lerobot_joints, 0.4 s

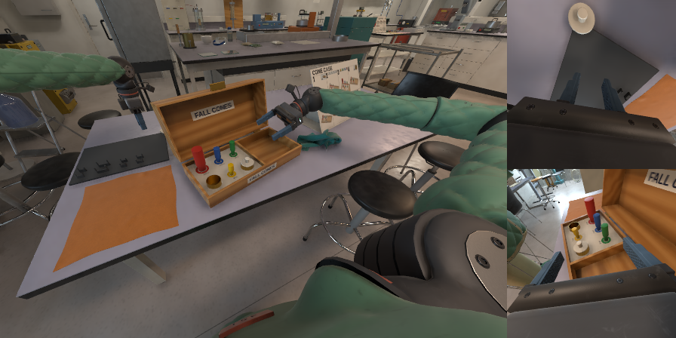R joints 103 87 -106 118 155 -56 -79, 601 -358 142, 5 93 -36, 100 -6 0, 110. L joints 109 17 -117 68 113 -81 -35, 958 60 98, -2 6 -100, -98 -18 1, 41. Torso joints 449. Base. Head -29 43. Camera 134 -44 463, 64 -35 -68, -48 -88 0
{"right_j1.pos": 102.6, "right_j2.pos": 86.5, "right_j3.pos": -105.8, "right_j4.pos": 118.5, "right_j5.pos": 155.3, "right_j6.pos": -56.2, "right_j7.pos": -79.4, "right_grip.pos": 100, "left_j1.pos": 108.5, "left_j2.pos": 17.0, "left_j3.pos": -116.6, "left_j4.pos": 67.8, "left_j5.pos": 112.7, "left_j6.pos": -81.0, "left_j7.pos": -34.9, "left_grip.pos": 37, "t1.pos": 449.0, "forward.pos": 0.0, "left.pos": 0.0, "turn_left.pos": 0.0, "pan.pos": -28.7, "tilt.pos": 42.6}

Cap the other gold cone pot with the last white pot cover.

{"right_j1.pos": 102.6, "right_j2.pos": 86.5, "right_j3.pos": -105.8, "right_j4.pos": 118.6, "right_j5.pos": 155.2, "right_j6.pos": -56.1, "right_j7.pos": -79.3, "right_grip.pos": 100, "left_j1.pos": 103.7, "left_j2.pos": 3.9, "left_j3.pos": -117.8, "left_j4.pos": 49.2, "left_j5.pos": 111.8, "left_j6.pos": -86.6, "left_j7.pos": -39.2, "left_grip.pos": 37, "t1.pos": 449.8, "forward.pos": -0.1, "left.pos": -0.1, "turn_left.pos": 0.0, "pan.pos": -28.7, "tilt.pos": 42.6}
